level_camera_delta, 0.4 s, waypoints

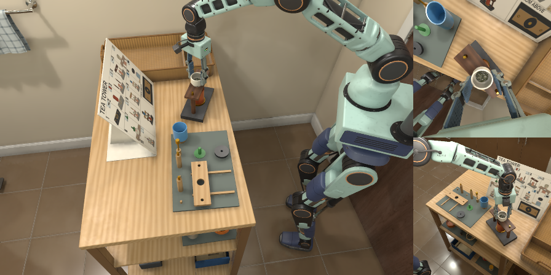R -38 804 940, 0 100 0, -76 0 64, 53. Base. Camera 969, 0 79 61, 100 0 0

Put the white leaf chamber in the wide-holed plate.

R500508500500500500494
